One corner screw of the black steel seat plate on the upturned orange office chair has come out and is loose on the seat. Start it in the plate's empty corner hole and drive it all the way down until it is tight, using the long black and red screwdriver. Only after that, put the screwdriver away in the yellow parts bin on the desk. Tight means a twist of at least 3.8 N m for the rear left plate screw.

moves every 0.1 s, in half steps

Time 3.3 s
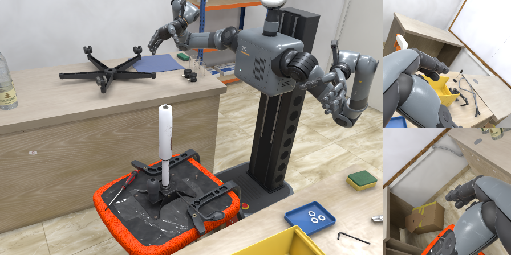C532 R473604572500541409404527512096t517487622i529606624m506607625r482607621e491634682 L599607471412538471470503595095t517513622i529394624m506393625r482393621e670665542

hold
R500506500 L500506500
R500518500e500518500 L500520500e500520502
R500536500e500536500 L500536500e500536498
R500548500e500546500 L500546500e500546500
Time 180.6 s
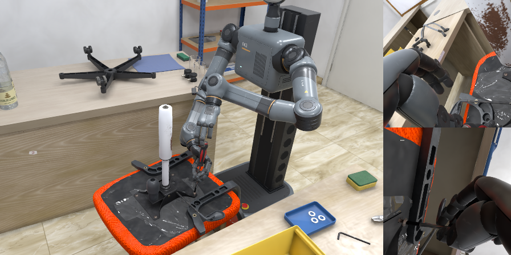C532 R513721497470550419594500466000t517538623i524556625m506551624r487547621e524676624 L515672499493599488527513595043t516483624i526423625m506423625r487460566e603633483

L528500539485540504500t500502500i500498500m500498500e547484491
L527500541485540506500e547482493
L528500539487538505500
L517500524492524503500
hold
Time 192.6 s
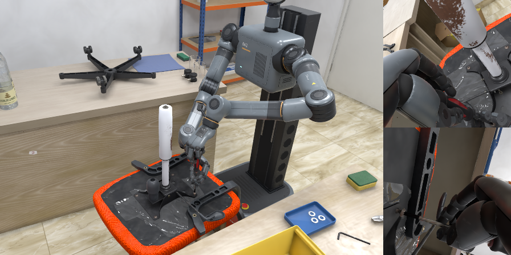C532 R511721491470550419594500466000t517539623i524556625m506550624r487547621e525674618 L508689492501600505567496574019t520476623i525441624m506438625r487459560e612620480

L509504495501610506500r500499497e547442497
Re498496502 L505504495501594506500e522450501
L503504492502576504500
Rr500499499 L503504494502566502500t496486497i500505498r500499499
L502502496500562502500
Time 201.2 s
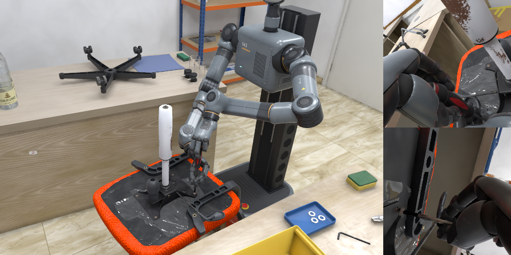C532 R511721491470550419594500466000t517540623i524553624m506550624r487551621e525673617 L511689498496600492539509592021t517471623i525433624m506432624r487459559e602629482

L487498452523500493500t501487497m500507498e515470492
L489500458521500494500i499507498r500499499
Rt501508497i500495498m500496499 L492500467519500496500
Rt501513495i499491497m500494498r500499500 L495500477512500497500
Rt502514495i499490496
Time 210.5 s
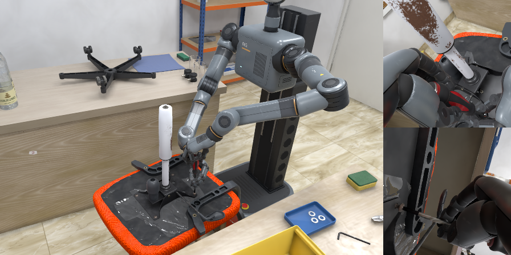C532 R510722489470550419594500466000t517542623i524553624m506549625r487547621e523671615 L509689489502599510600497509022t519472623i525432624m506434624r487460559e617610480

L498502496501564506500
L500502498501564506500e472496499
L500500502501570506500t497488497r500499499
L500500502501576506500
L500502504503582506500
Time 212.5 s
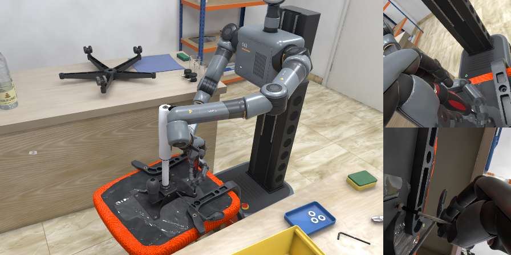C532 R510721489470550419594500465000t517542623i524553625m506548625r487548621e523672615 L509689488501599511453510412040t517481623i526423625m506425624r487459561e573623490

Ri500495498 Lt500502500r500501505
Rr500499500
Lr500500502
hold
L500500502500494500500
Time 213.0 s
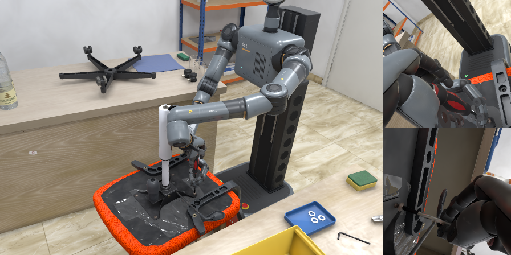C532 R510721489470550419594500466000t517542623i524552625m506548625r487547621e523672615 L509689488501599511454510412043t517483623i526423625m506423625r487460566e573623490

L500500500498454496500
L502502500499408492500
L504500498499388490500e602488456
L502498498499384490500
L500498500499382490500e608464470
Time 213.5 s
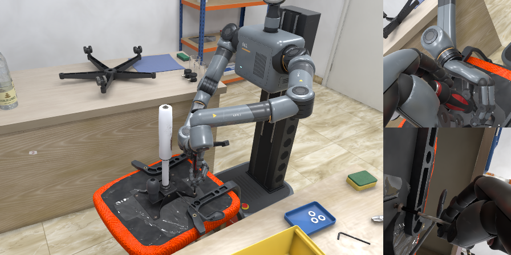C532 R510721488470550419594500466000t517542623i524552625m506548625r487547621e523672615 L509689488502600509539508408043t517483623i526423625m506423625r487460566e593621482

L500500502501384492500
L502500500501398494500
Re500504502 L502500500499414494500e559454497
L500498500499422494500e538446500
L500498502498430496500
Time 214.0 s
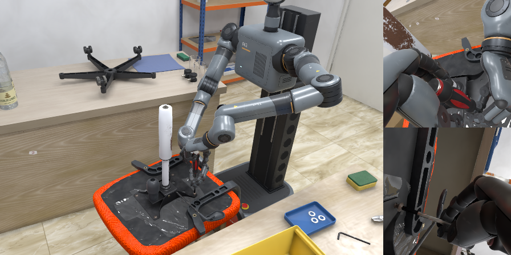C532 R510721489470550419594500465000t517542623i524552625m506548625r487547621e523671614 L509690488502599510595501470043t517483623i526423625m506423625r487460566e611608480

L500498504500438496500
L500498504500442496500
L500500504498442496500e526524499
L499502506498432496500e524560499
L500502502499420494500e512564501
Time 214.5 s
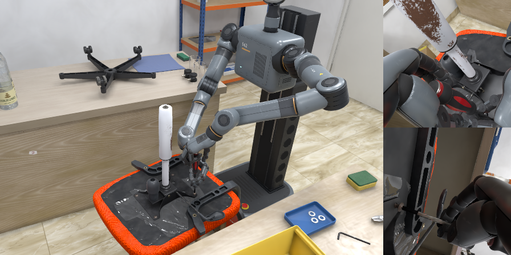C532 R510721489470550419594500466000t517542623i524552625m506548625r487547621e523672615 L509690488502599511596495529043t517483623i526423625m506423625r487460566e617611480

L498500500499410492500i500501500m500501500
L498498500497398492500t500495500i500503500m500503500
L498498502497386490500t500496500i500504500m500504500
L498500502497382488500t500496500i500504500m500505500e412540508
L498500502497402490500t500497500m500502500
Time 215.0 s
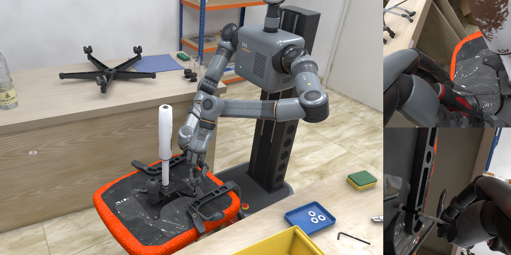C532 R510721489470550419594500465000t517542623i524552625m506548625r487547621e523672615 L509689488500599511529489595034t517479623i526428625m506428625r487460566e605623481

L498498502497448494500t500501500m500501500
L502500502498484496500t500499500i500502500m500502500
Lt500493499i500505499m500505499r500500498
L502500500500500498500t501486498i499507499m500507498r500500497
Lt500500501i500499500m500499500r500500501
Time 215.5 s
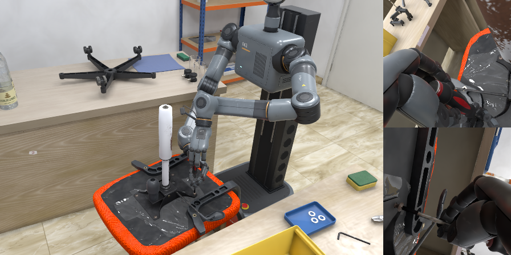C532 R510721488470550419594500466000t517542623i524552625m506548625r487547621e523671615 L509689488501599511514489598023t517473623i525432624m506433623r487460564e599626482

Lt500504501i500499501m500502501
Li500499500m500503501
hold
Lm500505500
Lt500496499i500501500m500501500
Lt501489498i500504499m500502499r500500498
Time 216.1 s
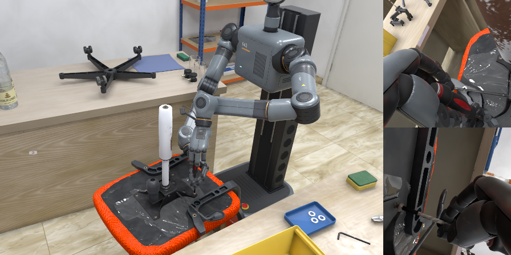C532 R510721489470550419594500466000t517542623i524552625m506548625r487547621e523671615 L509689488501599511514489598027t517477624i526431625m506437625r487460567e599626482

Lt501486497i500506499m500503498r500500497
Lt500493499i500503500m500503499
Lt500494499i500504500m500504499r500500497
Lt501492498i500505499m500504498r500500497
L500500500500518502500t501491498
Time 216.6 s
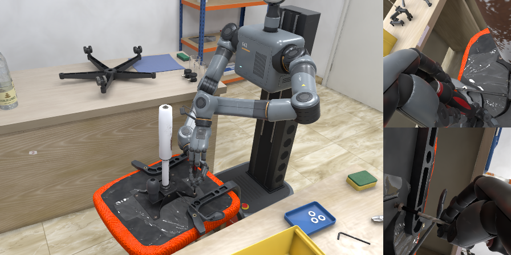C532 R510721489470550419594500466000t517542623i524552625m506548625r487547621e523671614 L509689488501599511514489598021t517473623i525433625m506437624r487460562e599626482

L500502500501562506500t501489498i500506499m500506498r500500497
L502502500501598510500t501488497
L504502500503614510500t500487497i499508498r500500497
L504502500503612510500t499486496i499510497m500504498r500499497e565456498
L500502500503598510500
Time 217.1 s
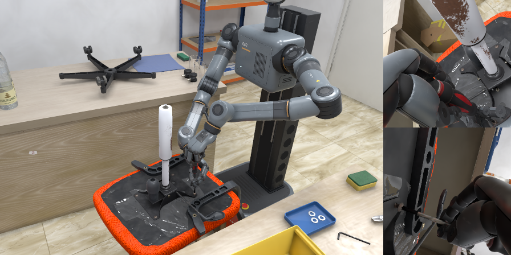C532 R510721489470550419594500466000t517542623i524552625m506548625r487547621e523671614 L509689488502599510582492556019t519472623i525433625m506440623r487459558e616618480

L500502498503588510500i499509498e520458498
L502502498503578508500r500499499
L502502498501572508500
Rt500506498 L500502498501566506500
L500502498501564506500
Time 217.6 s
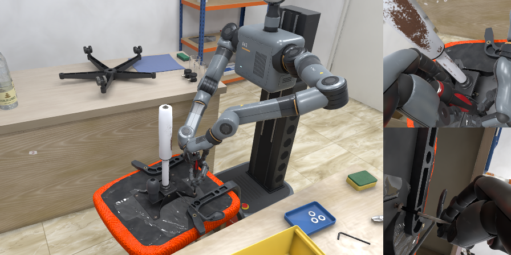C532 R510721489470550419594500466000t517542623i524552625m506548625r487547621e523671614 L509689488501599510600499494019t519472623i525432625m506440623r487458557e616610480

L500502500501570506500t497486496m500503499r500499500e464510498
Rt501507498 L500502502501576506500
Rt501508497i499494498m500497498 L500500504501580506500
Rt501510496i499493497m500496498r500499499 L500502502501594506500
Rt501511496i499492497 L500502502503608508500
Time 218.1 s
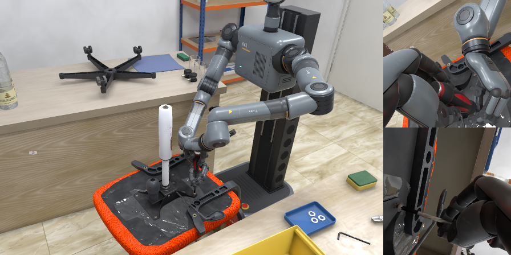C532 R510721489470550419594500465000t517543623i524553625m506548625r487547621e523671615 L509689488500600510566507426019t517472623i525432625m506440623r486457556e605617480

Rt501512496i499491497m500495498 L500502502503616508500e391536523
Rt502514495i499490496m500495497 L500502502501618508500i499511497m500504499
L500502502499618508500
L500500502499616508500t499488497i499509498m500503499e396508548
L500500502500580504500t499495499i500504500m500501500
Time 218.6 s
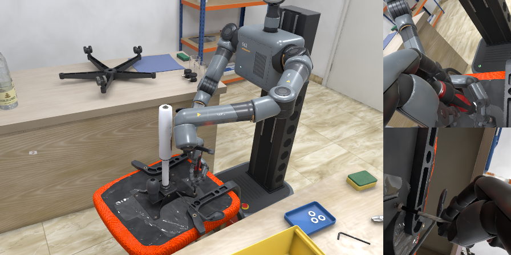C532 R510721488470550419594500465000t517544623i524553625m506548625r488546620e523671614 L509689488500599511466511406019t517472623i525432625m506440623r486457556e577624489

L500500500498534500500t500501500i500499500m500499500
Li500499500m500498500
Lt500502500i500499500m500498500
Lt500502500i500498500m500497500
Lt500505500i500496500m500495500
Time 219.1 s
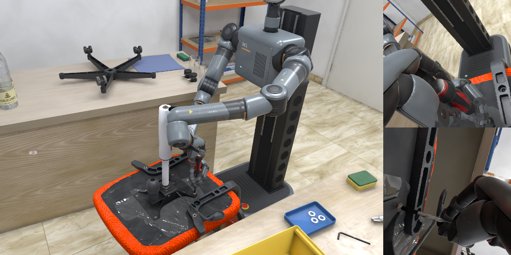C532 R510721488470550419594500465000t517545623i524554625m506548625r488546620e523671614 L509690488501599511453510412023t517474623i526429625m506438624r486457556e573624491

Lt500509500i501490499m500485500r500501504
Li501490499m500483501r500501505
Rt501511496m500495498 Li501495499m500485500r500501505
Rt501506498i499493498m500496499r500501500 Li500501500m500496500r500501505
Rt500504498i500494498r500501501 Li500504500m500502500r500501505
